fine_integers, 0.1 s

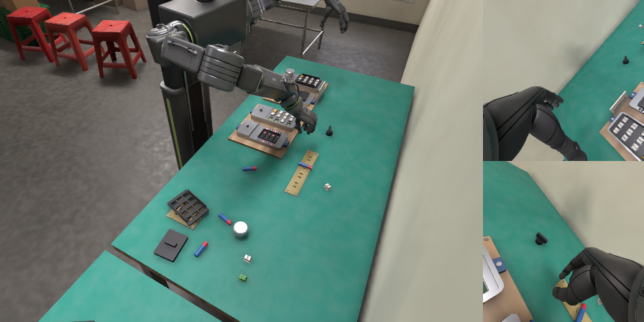R 484 19 73, 1 0 -100, 87 49 1, 7, tips 12 25 104, 13 54 105, 5 36 62, -8 34 55, -18 33 48. L 328 465 264, 0 0 -100, -100 0 0, 81, tips 13 10 103, 18 -89 104, 3 -90 105, -11 -90 102, -24 -88 86. Base. Camera 811 -768 763, -43 55 -72, 79 62 0
48434,1925,7309,15833,27069,113,739,1222,2508,10422,1262,5400,10526,524,3613,6171,-837,3360,5526,-1798,3332,4825,32783,46469,26431,22192,-22198,1,8060,1266,1037,10329,1773,-8905,10425,337,-8955,10525,-1054,-9011,10210,-2367,-8788,8574,0,0,0

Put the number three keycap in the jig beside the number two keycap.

54008,-2191,7047,12922,28588,100,747,1239,2530,10426,1220,5379,10516,554,3634,6155,-842,3360,5530,-1798,3332,4925,32773,46502,26419,22194,-22196,3,8060,1266,1037,10329,1773,-8905,10425,337,-8955,10525,-1054,-9011,10210,-2367,-8788,8574,2,-20,0
